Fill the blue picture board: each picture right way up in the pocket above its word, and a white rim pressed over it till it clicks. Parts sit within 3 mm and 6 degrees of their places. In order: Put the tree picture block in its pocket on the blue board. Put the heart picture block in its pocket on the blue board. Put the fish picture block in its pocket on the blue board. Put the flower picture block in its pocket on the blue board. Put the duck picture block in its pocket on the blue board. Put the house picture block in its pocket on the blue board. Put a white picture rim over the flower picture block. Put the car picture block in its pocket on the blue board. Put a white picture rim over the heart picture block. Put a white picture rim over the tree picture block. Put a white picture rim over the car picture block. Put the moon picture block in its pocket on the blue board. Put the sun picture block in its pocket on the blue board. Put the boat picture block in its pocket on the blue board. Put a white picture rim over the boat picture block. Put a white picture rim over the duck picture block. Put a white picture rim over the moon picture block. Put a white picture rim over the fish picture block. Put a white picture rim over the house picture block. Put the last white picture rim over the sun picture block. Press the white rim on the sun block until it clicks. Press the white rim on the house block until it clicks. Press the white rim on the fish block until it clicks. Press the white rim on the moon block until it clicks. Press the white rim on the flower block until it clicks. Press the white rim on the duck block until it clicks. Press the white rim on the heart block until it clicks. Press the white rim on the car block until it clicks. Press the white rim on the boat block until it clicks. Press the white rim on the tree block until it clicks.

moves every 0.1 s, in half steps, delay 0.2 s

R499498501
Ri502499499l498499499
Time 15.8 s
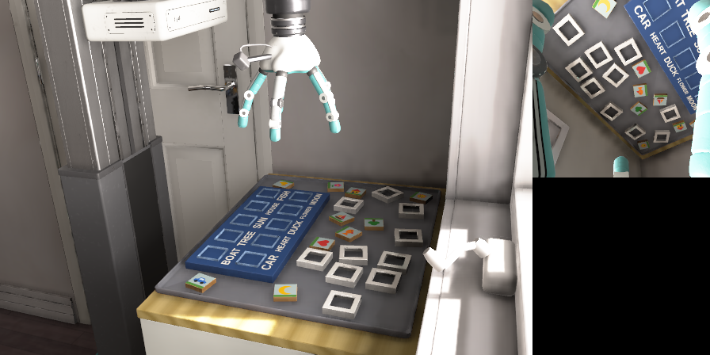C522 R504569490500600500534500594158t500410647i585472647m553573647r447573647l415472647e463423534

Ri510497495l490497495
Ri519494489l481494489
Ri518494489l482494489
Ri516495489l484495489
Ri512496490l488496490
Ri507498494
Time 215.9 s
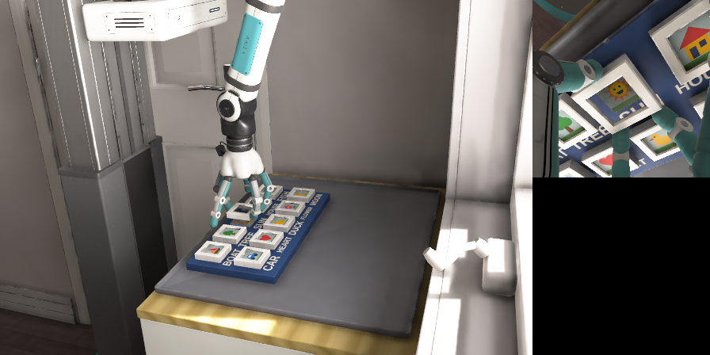C522 R475637545500600500594500465062t500461647i598468640m523531647r477532647l402468640e499477530

R500506500
R500514500t500505499i501500500m500496499r501497499
R499516501t500504499i502500499m500497499r501498499l498499499
R499516499i503499498r500498499l496499498
R499512499t500504499i504499497l495498497
R497508500t500503499i505499497m500498500r500499500l496499497
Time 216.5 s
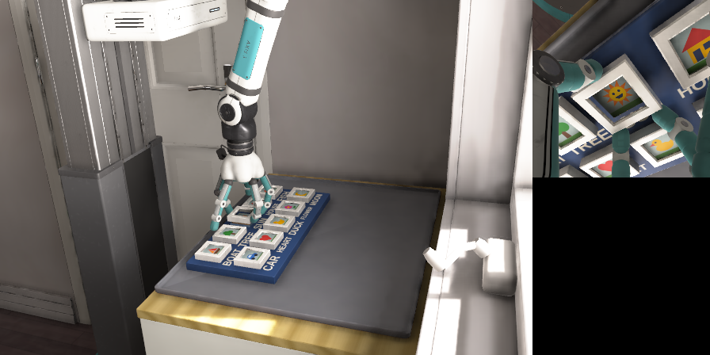C522 R475640545499600500594501465063t500461647i600468639m523531647r477532647l400468640e500481530

Ri504499497l495498496
Ri503499497l495498496
R500500500i502499498l497499497
Ri503499498m499498499l497499497
Rt500502500i502499499l498500498
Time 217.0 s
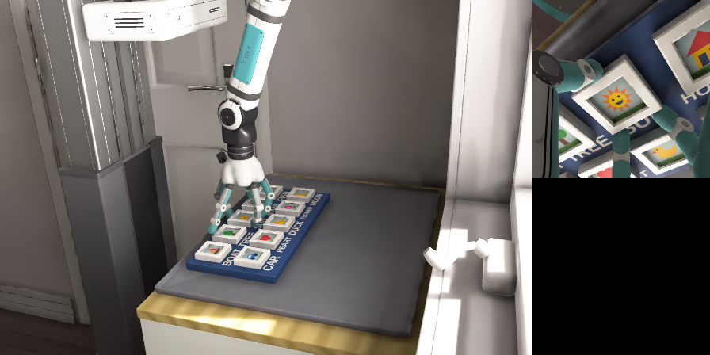C522 R475642545500600500594501465064t500461647i605466636m523532647r477532647l393465634e500482530

Rt500501500i499500501m500499500r500499500l499500500
Rt500499500i497501502m501500500r500501500l502501502
Rm501501500r499501500l502500502
Rt500499500m501501500l501500501
Rt500499500m501502500r499501500
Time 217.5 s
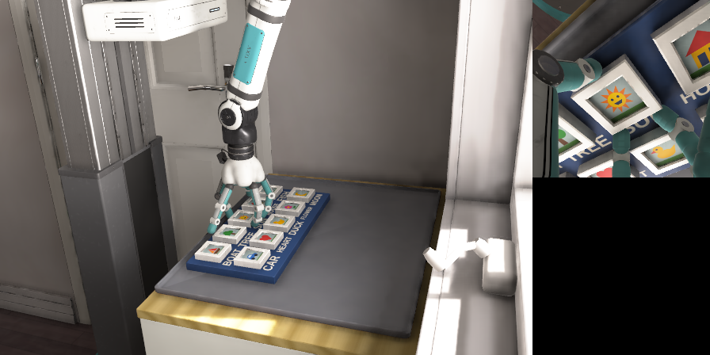C522 R475642545500600500594500465065t500459647i605466636m524532647r476533647l393465634e500482530

Rt500497500m502503500r498502500
Rr499502500
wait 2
R497498500
R497492500
R499484499i503499498l499500499
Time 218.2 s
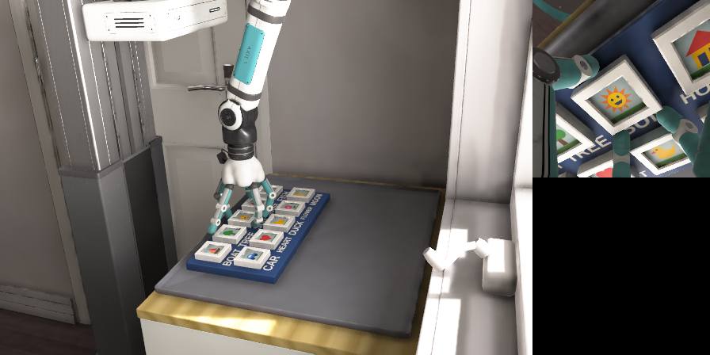C522 R475642545500600500594500465072t500456647i604466636m526535647r475535647l392465634e500482530

R499478499t500501500i505498496l497499497
R497474500i506498495l496499496
R497478500i505498496l496499497
R497484500i504499497m500499500l494498494
Rl496499496
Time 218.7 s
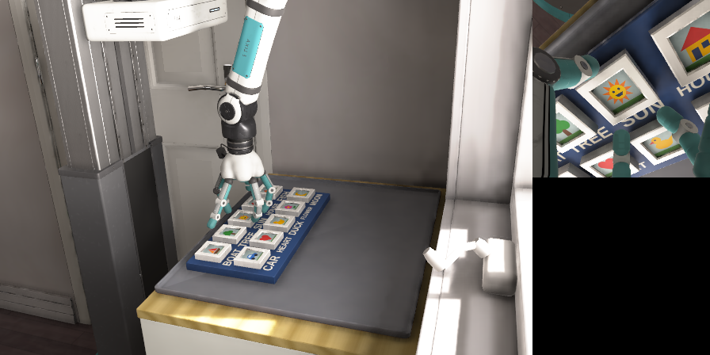C522 R475637545500600500594500465071t500457647i609464632m526535647r475535647l393465634e499477530

Ri501500499l497499497
hold
hold
Rt500517499m491488500r509488500
hold
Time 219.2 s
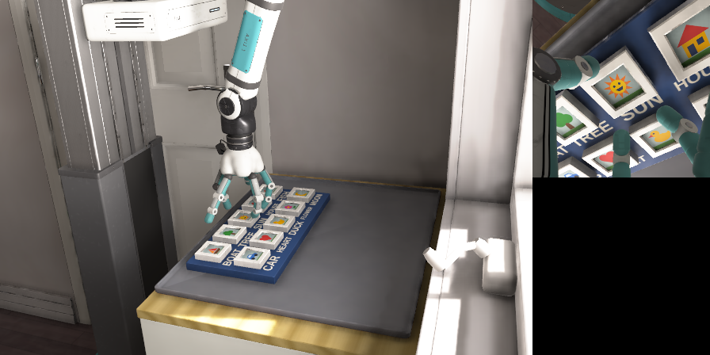C522 R475636545500600500594500465071t500457647i611464631m526535647r475535647l388464629e499476530

Rm491488500r509488500
Rm495494499
Rt500501500
hold
hold
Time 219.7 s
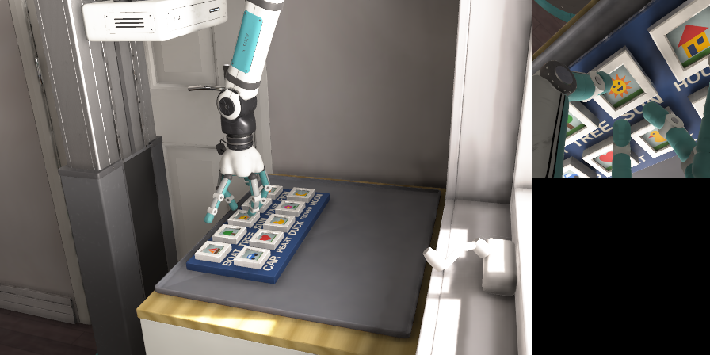C522 R475636545500600500594500465038t500474646i611464631m516522647r484522647l387464629e499476530

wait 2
R497510500501498499500
R496522501
R496528499
R497526500
R499528499t500500501
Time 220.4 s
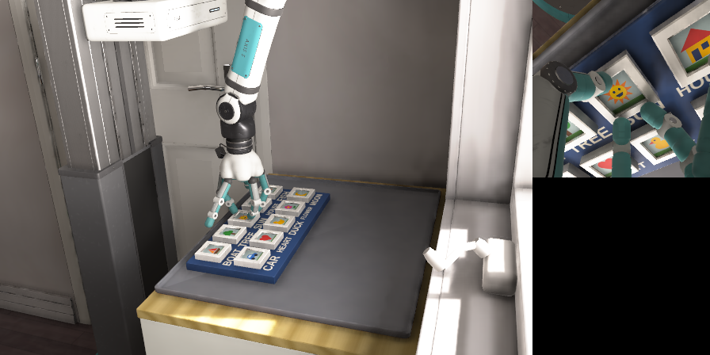C522 R474640545500600501594500466037t500474646i611464631m516521646r485521646l387464629e499480529

R499532499m499500501r498500501
R499534499t500499502m498500502r497500502
R500534500500500500500t500499503m498500503r497499503
Rt500498504m497498503r496499504
Rt500497505m496497503r497497504
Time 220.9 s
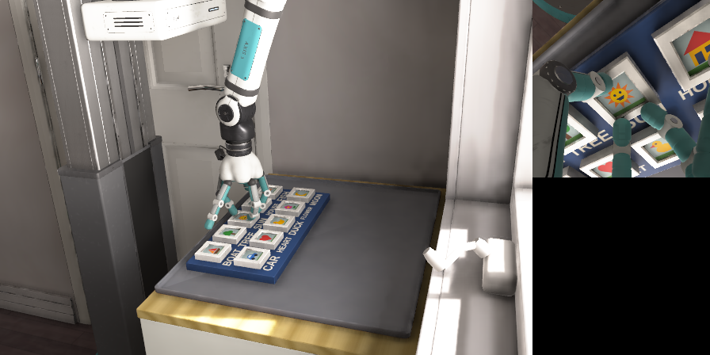C522 R474640545500600500594500466037t500474646i611464631m516522646r485522646l387464629e500480529

R499532499
R501500499500500500500
hold
Rt500500496m502501498r501502497
Rt500501493r501505497
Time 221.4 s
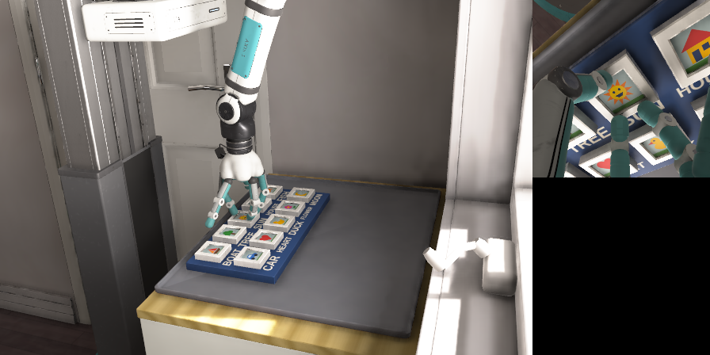C522 R475639545500600500594500467035t500473650i611464631m513519649r483519649l387464629e499479529

Rt500499492r500510498
R497500503t500500497m503503499r500509497
R500492508t500500502m504504500r500504499
R504486521t500501504r500498500
R515486542i502500498m501500500r500495501
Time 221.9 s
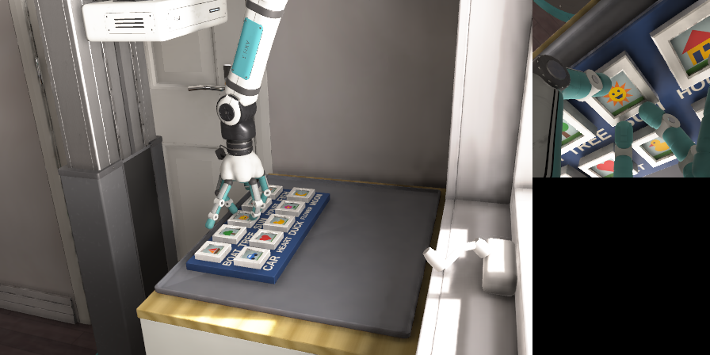C522 R475639546500600500594500466041t500473643i611464631m516522646r484528645l387464629e500479530

R519492561500502500500m499499500r500495501
R521498570r501496501
R519502566i502499498m499499500
R513510547
R507516527r500499500
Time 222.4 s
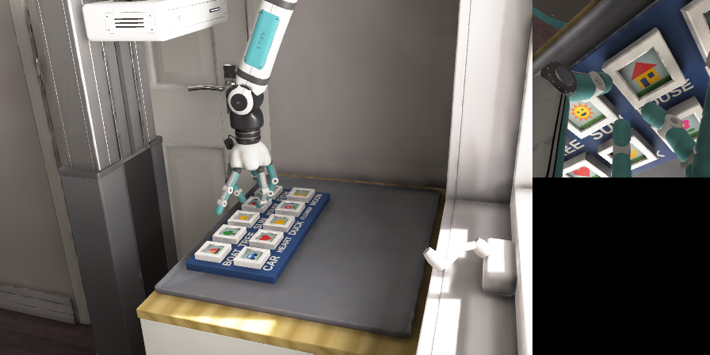C522 R480637561500600500594500466038t500474646i610465632m516522646r485522647l387464629e509478553

R502522510
R499524501
R499530499t500499501m500499501
R500534500t500498502m499499502
Rt500498503m499498503r500499502
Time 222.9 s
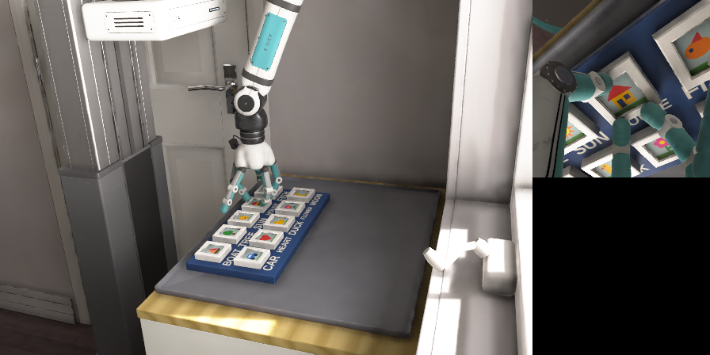C522 R481640564500600500594500466037t500474645i610464632m516522646r484522646l387464629e511480558

Rt500497504m499497503r501498503
Rt500497505m498496503r502497503
Rm499497503r502498503
R499532499
R499520499
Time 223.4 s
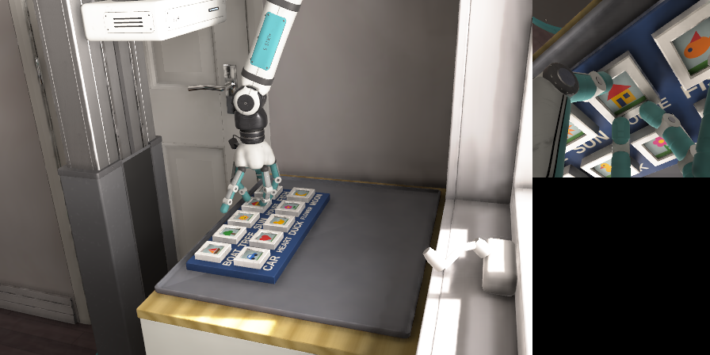C522 R481639564500600500594500466036t500474648i610464631m515521648r484521648l387464629e511480558

R499506501
R502498510t500499497m501502497r499502497
R506492523t500499493m506509498r496509498
R512488542t500500492m505508498r496508498
R518490559t500500498m501502499r499502499
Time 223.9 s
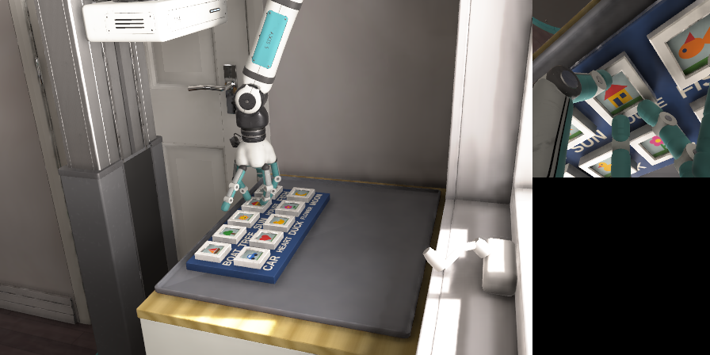C522 R482638567500600500594500466037t500473647i610464631m515521647r485521647l387464629e511478562

R522496569t500500503m498497500r502497500
R522502563
R515510545m498497500
R509516525r501498500
R503522508
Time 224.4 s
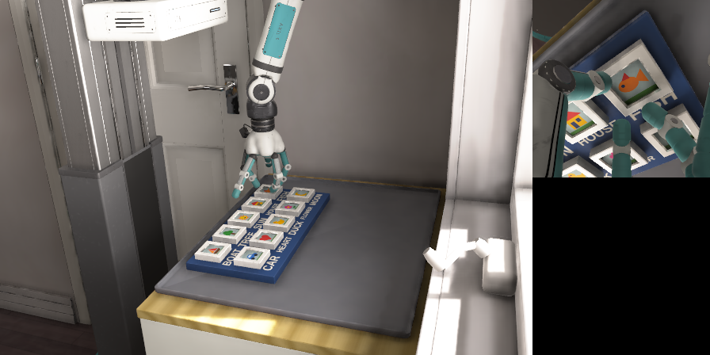C522 R488638582500600500594500466039t500473646i611464631m516522647r484523647l387464629e511477585

R499524501r500499500
R497530500t500501501m501500501
R500534500r501500501
Rt500501502m502500502r502499501
Rt500500503m502500503r503498502
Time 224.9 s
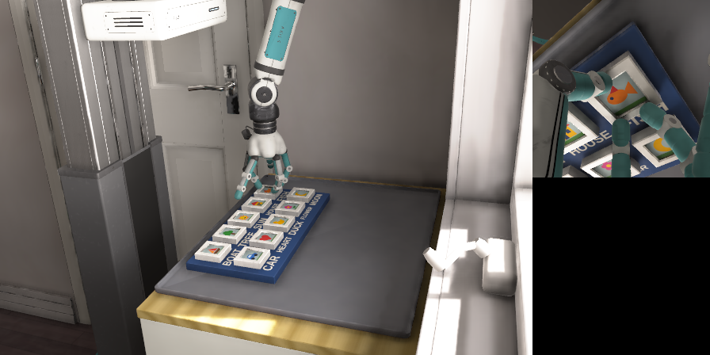C522 R488640584500600500594500466038t500474646i611464631m515522646r484522646l387464629e511478587

Rt500500504m503500504r503497503
Rm503499504r504496503
R501532499
R500520500
R501506499
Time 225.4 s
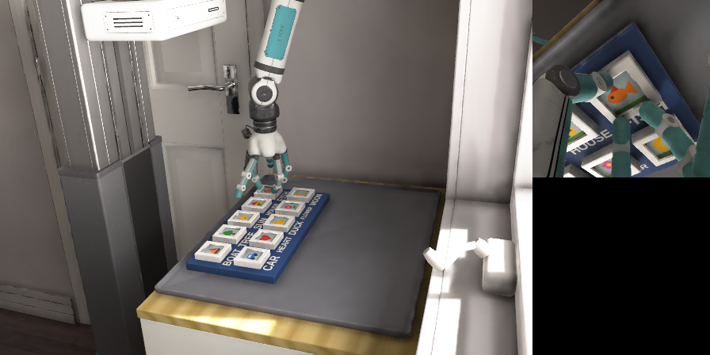C522 R488639583500600500594500465036t500474649i611464631m515521648r484521648l387464629e511478586

R510498496t500499497m501501497r500501497
R523492491t500499493m504507498r496507498
R546488481t500499493m503507498r495506498
R563490472t500500499m500502499r499502499
R573496471m498498500r501498500
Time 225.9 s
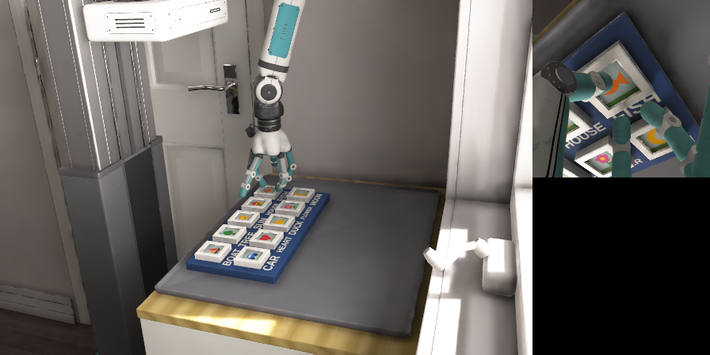C522 R494638582500600500594500466042t500473644i611464631m518524647r483524647l387464629e511475583

R569502472t500500503m497496500r502497500
R549510481t500500502
R528516488
R511522494
R501524499
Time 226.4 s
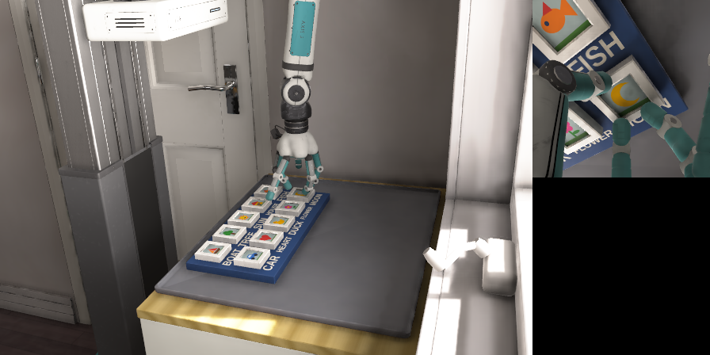C522 R509639576500600500594500466038t500473647i611464631m515522647r484522647l387464629e512475576

R499530499t500503500
R499534499t500504500m500503502r500502502
R499534499t500506500r500503503
Rt500507500m500504503r501504503
Rt500508500m500504504r501504504
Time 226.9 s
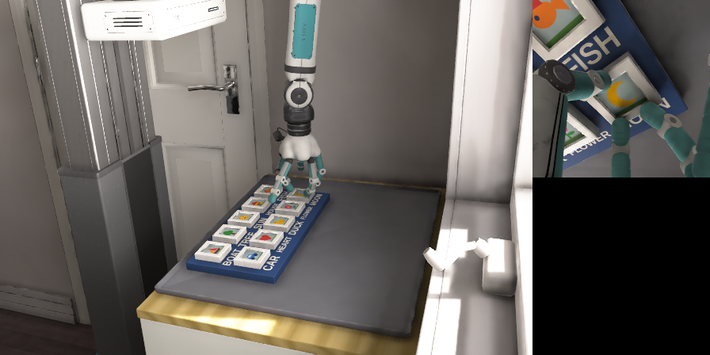C522 R509640576500600500594500466038t500472647i611464631m516521646r484521646l387464629e512476575

Rm501504504
R501532499
R501518499
R501504496
R500496489t500499497m500500498r500499498
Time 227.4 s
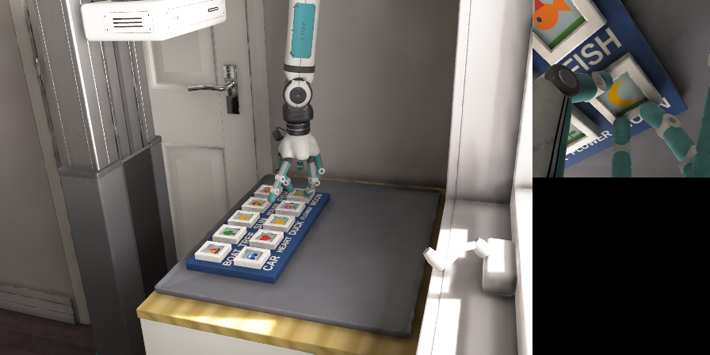C522 R509639576500600500594500466037t500474648i611464631m515522648r485522648l387464629e512475576

R495490476t500498496m500499497r499499497
R481488456t500495499m501499496r498499496
R474488438t500498501m500500499r499500499
R471496430m500500501r500501501
R472504434
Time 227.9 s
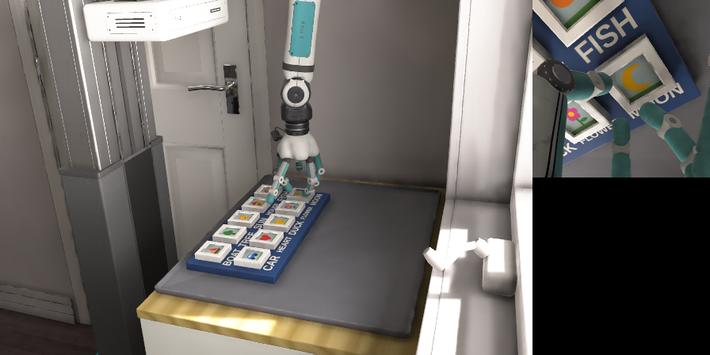C522 R506637567500600500594500466037t500473646i611464631m516521645r484521645l387464629e511473566

R478512454m500500501
R487516473
R494520489
R497524497
R497530497r499500501
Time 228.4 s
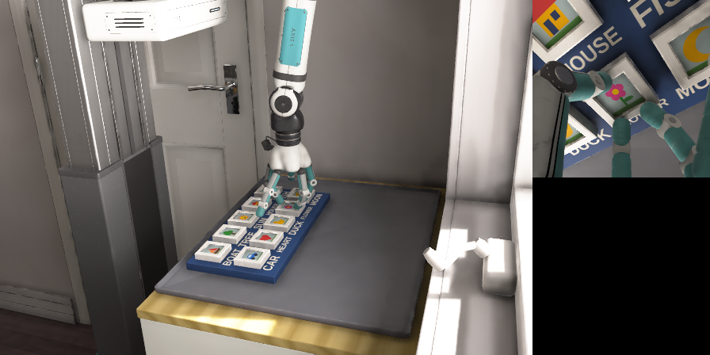C522 R502639557500600500594500466037t500473646i611464631m516521646r485521646l387464629e509475555

R497534497t500500502m499501502r498500502
Rm498501503r497500503
Rt500500504r496499504
Rt500500504m496500503r495499504
Rm496501503r494499504
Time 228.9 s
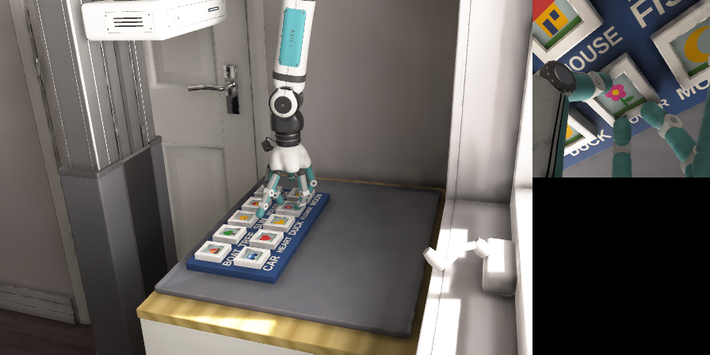C522 R502640557500600500594500466037t500474647i611464631m516521647r485521646l387464629e509476555

R497534497
R497520497
R496506496
R494498489t500499497m500501497r498501497
R490492476t500498494m504506498r496506498
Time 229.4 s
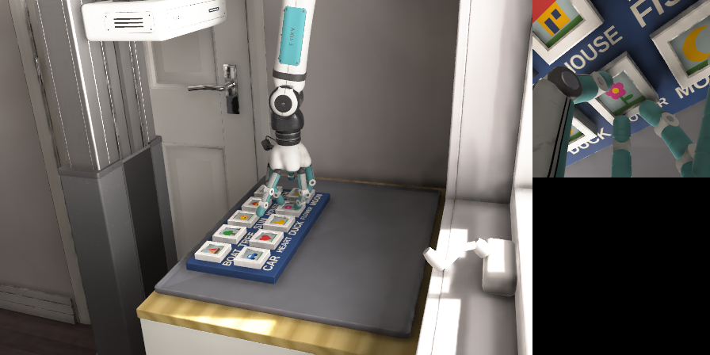C522 R502639557500600500594500466035t500474649i611464631m515521649r484520649l387464629e509475554

R481488456m505505498r498508498
R475488439t500499499m502501499r501502499
R472496431t500500502m499498500r502498500
R475504434m498497500
R480512452
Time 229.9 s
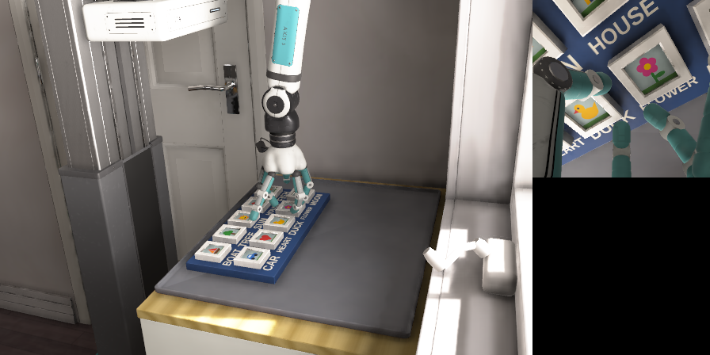C522 R498637544500600501594500466042t500473645i611464631m517524646r483524646l387464629e504473541

R488516472
R494522489m500499500r501499500
R497524497
R497530500t500501502m499500501
R497534500r499500502
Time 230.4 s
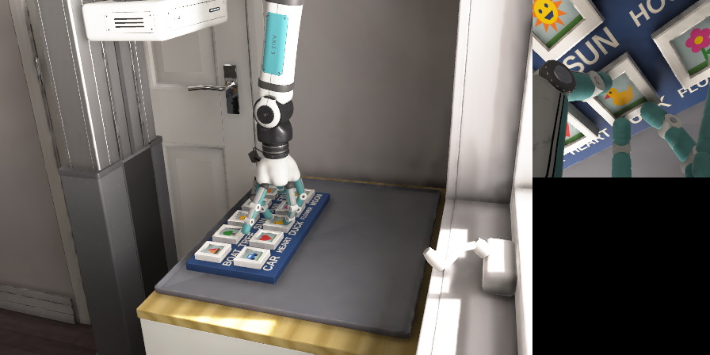C522 R495640537500600500594500466037t500473646i611464631m516521646r485521646l387464629e501476533

Rt500501503m497500502r498500502
Rt500500503m497499502r497499503
Rt500499503m496498502r496498503
hold
R500532500
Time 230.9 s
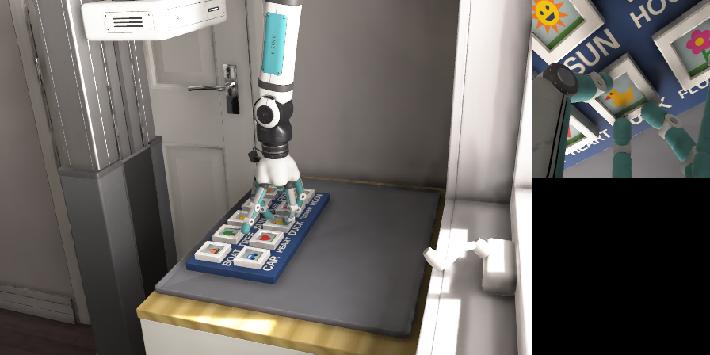C522 R495639537500600500594500466037t500474647i611464631m516522647r485522647l387464629e501475534

R499518499
R497504497
R494496492t500499497m500501498r499501498
R490490479t500499495m502502497r499503497
R481486456m502501498r501504497
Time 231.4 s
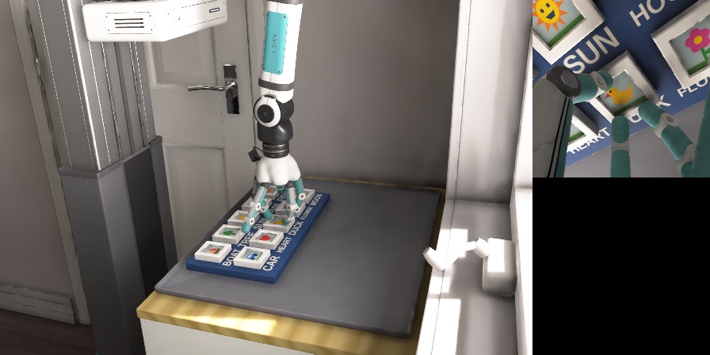C522 R495639537500600500594500466036t500474648i611464631m513521648r483520648l387464629e501475533

R474490438t500500499m501501500r500501499
R472498431t500500502r500500501
R475504434r500499501
R482510452
R490516473
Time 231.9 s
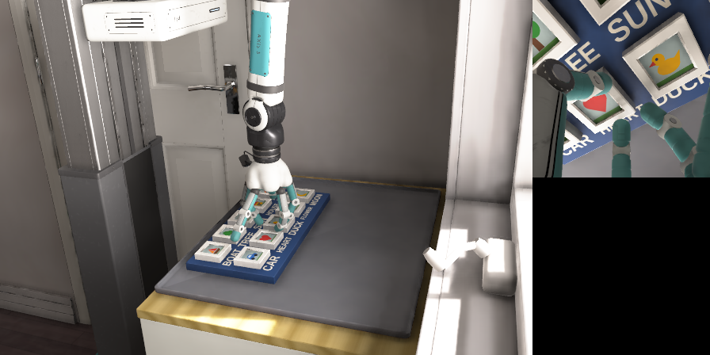C522 R489638522500600501594500466038t500473646i611464631m516522646r484522646l387464629e491473519

R496522490
R499524499
R500528500t500500501m499500501r499500501
R500532500t500501502m499500502r499500502
R500534500t500501503m499500503r499500504
